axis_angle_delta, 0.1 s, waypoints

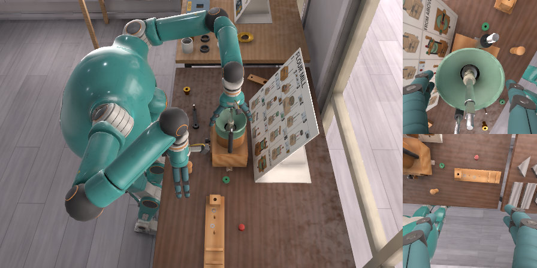R 296 -391 340, 0 1 -100, 13 -99 -1, 124, tips 0 -71 146, 12 70 146, -12 70 147. L 445 -62 202, 0 -1 -100, -96 -27 0, 126, tips 0 75 146, 12 -74 147, -12 -74 147. Base. Camera 413 -934 1221, -6 62 -79, 100 5 -3

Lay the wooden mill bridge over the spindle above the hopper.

right position: 0.0 0.0 0.0; rotation: 0.12 0.84 0.53 0.7; gripper: 12.5; thumb: 0.0 0.0 0.0; index: 0.0 -0.1 0.0; middle: 0.0 0.0 0.0
left position: 0.0 0.1 1.6; thumb: 0.0 -0.3 0.0; index: 0.0 0.2 0.0; middle: 0.0 0.2 0.0
base: 0.0 0.0 0.0
